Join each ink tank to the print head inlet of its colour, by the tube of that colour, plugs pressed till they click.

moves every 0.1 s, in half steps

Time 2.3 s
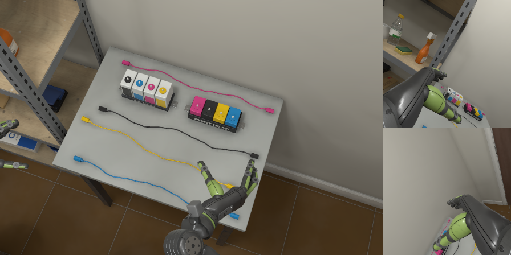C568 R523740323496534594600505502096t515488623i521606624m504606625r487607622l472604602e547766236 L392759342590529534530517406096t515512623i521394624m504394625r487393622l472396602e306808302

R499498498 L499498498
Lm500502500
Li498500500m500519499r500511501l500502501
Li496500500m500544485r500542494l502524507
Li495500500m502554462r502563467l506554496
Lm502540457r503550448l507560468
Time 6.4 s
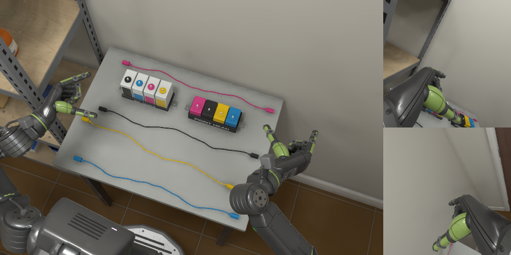C568 R563739345507534594599505491072t515488623i515606624m506544574r490540566l479539560e576766256 L435758378593529523519517403072t515512623i515394624m506457574r490460566l479461560e345808348

R500470500e500468500 L500470500e498470497
R499458498e500458500 L500460500e499460498
R499450498e500456503 L499452498e502454503
R499444498e499452506 L497444500e503448508
R500454500e498456501 L500454500e502456503
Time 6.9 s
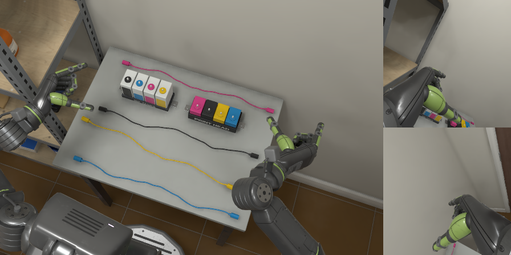C568 R563726345507534594599505491072t515488623i515606624m506544574r490540566l479539560e576755257 L435746379593529524519517403072t515512623i515394624m506457574r490460566l479461560e345796349

R500458500e500458500 L500458500e501458502
R499460498e500460500 L499460498e499462498
R499460498e500460500 L499460498e499462498
R499460498e500460500 L499460498e499460498
R499458498e500460500 L499458498e500460500
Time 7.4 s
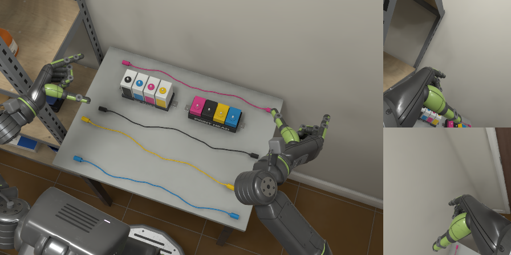C568 R563715345507534594599505491072t515488623i515606624m506544574r490540566l479539560e576743257 L435735379593529523519517403072t515512623i515394624m506457574r490460566l479461560e345785349

R499456498e500458500 L499456498e501458502
R499458498e500460500 L499458498e500460500
R499460498e500462500 L499460498e499462498
R499460498e500460500 L499460498e500462500
R499460498e500460500 L498460497e500462500
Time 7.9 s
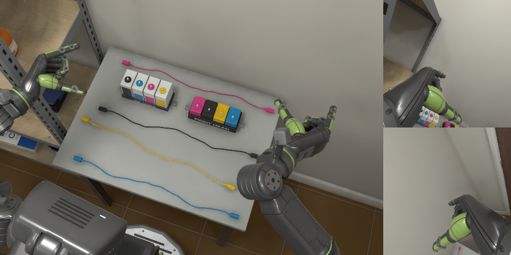C568 R563704345507534594599505491072t515488623i515606624m506544574r490540566l479539560e576732257 L435724379593529523519517403072t515512623i515394624m506457574r490460566l479461560e345774349

R498466497e500464497 L498466497e498466497
R498476497e501472494 L499476498e496476491
hold
hold
hold
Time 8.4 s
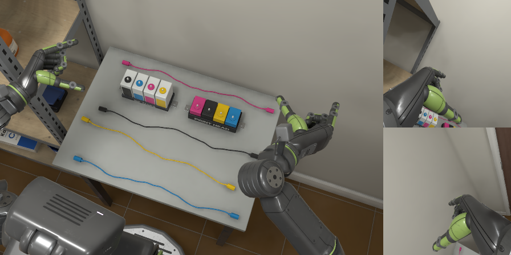C568 R563701345507534594599505491072t515488623i515606624m506544574r490540566l479539560e577727256 L435720379593529523519517403072t515512623i515394624m506457574r490460566l479461560e345769348

hold
L498496497
R500498497t500505501i500495501 Lt500495501i500505501
R509510496503498508500t500512501i500489501 L500502500501500502500t500488501i500511501
R521526492506498515500t500514501i500487501 L501508504505500504500t500487501i500513501
R539548486510496530500t500512498i500486494 L502516509509500508500t500489498i500514493
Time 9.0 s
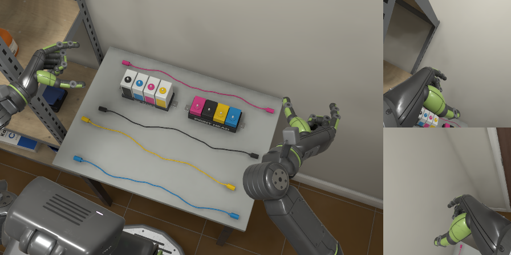C568 R566704345504532595599511492055t515499624i515594625m506544574r490540566l479539560e577729252 L435721380593529524519519404055t515501624i515406625m506457574r490460566l479461560e345769347

R554568482514494542500t500510492i500487486 L501524514511500512500t500490492i500513486
R558578484516496548500t500512483i500488483 L504536522516500515500t500487484i500512484
R554578489515498551500t501510485i501490489 L503544528519500518500t501490485i501510489
R546574495517498552500t501511490i502490496 L502550533520500520500t501489490i501510496
R539572499517498552500t500508497i500497499 L503552535523502520500t500496499i500501500
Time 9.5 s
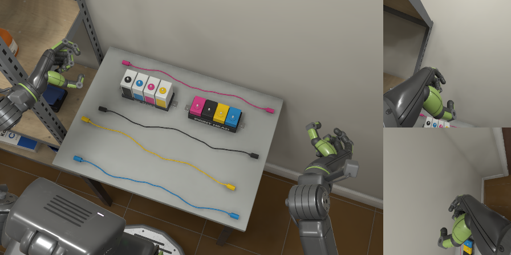C568 R580724342489516598584554500027t516517607i517574608m506544574r490540566l479539560e574741231 L436732387587539529515536408027t516483608i516426608m506457574r490460566l479461560e342775341

R534568502514502552500t500509497i501492497m500500499r500501499l500500499 L503554535523502520500t501486496i502510496m500500498r500499498l500500498
R529566506514504552500t500502500i500497500m500499500r500501500 L503554535521500522500t500496499i500503500m500500501r500499500l501500500
R524564509514504552500t500501500 L505554534521500522500m500500501
R521564512514504552500m500500501l501500500 L505554534522500523500r500500501l500500501
R515562514514506552500t501507498i502492497m500500499r500500499e498508494 L506554535521498524500t500494498i501508497m500500499r500500499l500500499e500508493
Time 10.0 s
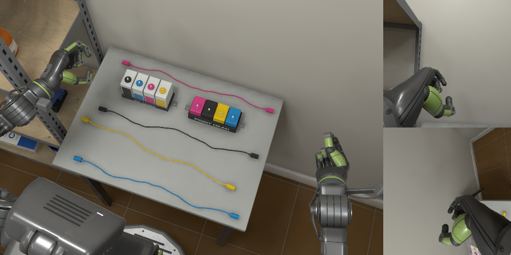C568 R588742344489496599547588509017t516523606i517569608m506543574r490541566l479539559e571743223 L437748397578550538504557418018t517477606i517431608m506457574r490459566l479461560e341781336

R514560515514508552500t502517494i503483492m500500497r500500497l500500498 L506552535518498524500t500499500i500499500m500499500r500501500l500500499e508514497
R510558520515510551500t500500501i499502501m500500501r500499500l500500501 L508550534518498524500i500498500l501500500e513518500
R506558521513512550500m500500502l500500501 L508552534518496524500m500500501r500500501l500500501
R504554522513514550500t499491503 L508552534516496525500
R501554524514514549500 L510550533515496526500
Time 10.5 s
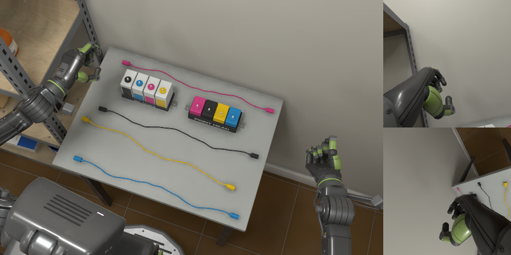C568 R592759350506481598501598519014t517526607i517568608m506543574r490540566l479539560e571744225 L440764408563560549491569428017t516475606i517431607m506456575r490460566l479461560e344785336

R498552527516514548500i500501500 L511548534513494528500
R495550526514516549500 L512550533513494528500
R493548528514518549500 L512548533512494529500
R492544526515518546500 L512544529510494527500
R493530518511512532500 L507530520507496520500
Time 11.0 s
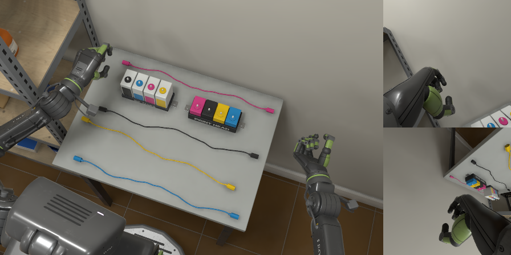C568 R592773358532475592461585536016t517525606i517569608m506543575r490540566l479539560e574744233 L443778418543568560475573436017t516475606i517431607m506457575r490460566l479461560e352789340

R494514509506506518500 L503516510503496510500
R494506505504504512500 L501508504502498506500
R496506505503504510500 L501508504502498506500
R495506506503504510500 L500508507502498506500
R492506509503504510500 L500508507500498507500
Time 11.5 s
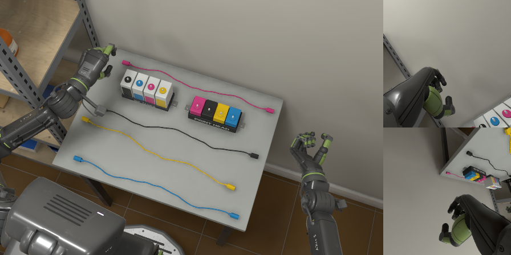C568 R592777360540477589452577542016t517525606i517569608m506543575r490540566l479539560e575744236 L444782421536570562470572437017t516475606i517431607m506457575r490460566l479461560e355790341

R493508508502506509500 L502508506500498507500
R496506505502508509500e502496513 L502510506502498506500e506498505
R494510509504508515500 L502514509502498509500e510504513
R490524520508514531500 L508530517500494517500e523510520
R487530530514520542500e510500550 L513532528502492526500
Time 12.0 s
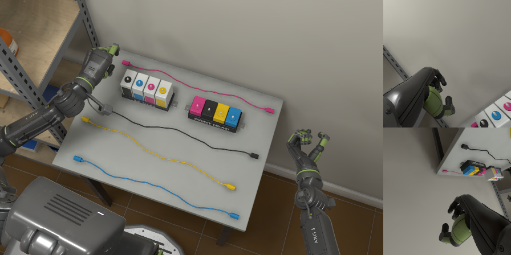C568 R591781363551480584444566549016t517525606i517569608m506543575r490540566l479539560e577744241 L445787424526572564465569437017t516475606i517431607m506457575r490460566l479461560e358790344

R485538536515524546500e511498562 L517542532500492530500
R483536538513524548500e507502562 L517542532497490530500
R483534535510524547500e504506562 L516540528496490528500
R482532533510526547500 L514534525494492529500
R481530534512528546500 L512534526492492529500
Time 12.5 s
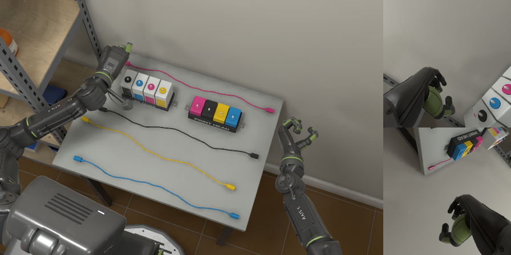C568 R589793373573500568436531570016t517525606i517569608m506543575r490540566l479539560e578745258 L449799433499578562453555431017t516475606i517431607m506457575r490460566l479461560e370790351

R482530536509528546500 L513532528489490528500
R481530539507528547500 L513532528485492526500
R483530540506528545500 L510532527484494525500
R480528540505528544500 L508532527481494522500
R480526540503530545500 L505530526478496521500
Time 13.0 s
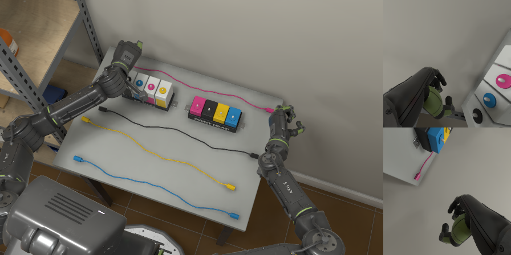C568 R585803383583531547451500587016t517525606i517569608m506543575r490540566l479539560e576749275 L452809441475583549447531421017t516475606i517431607m506457575r490460566l479461560e385786358

R480524540502532543500e479504568 L499532526476500518500
R481526539499532543500e476502568 L493534528474502515500
R483522540499534543500e471504569 L487536530472506509500
R481522539497536542500 L480538530471512502500
R481520539495536541500 L470540530475516494500
